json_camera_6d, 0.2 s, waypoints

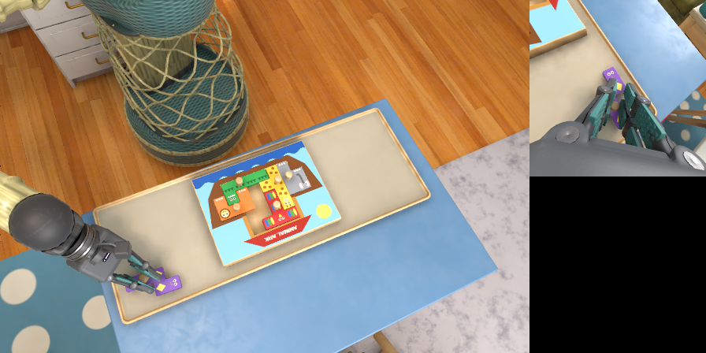R -236 198 776, 47 55 69, -43 82 -37, 15. Camera 1694, 4 -39 -92
{"arm": {"position": [-0.236, 0.198, 0.776], "rotation": [0.769, 0.120, -0.627, -0.429, 0.825, -0.369], "gripper": 0.015}}

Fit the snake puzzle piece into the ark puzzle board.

{"arm": {"position": [-0.232, 0.192, 0.766], "rotation": [0.763, 0.132, -0.633, -0.445, 0.818, -0.365], "gripper": 0.000}}
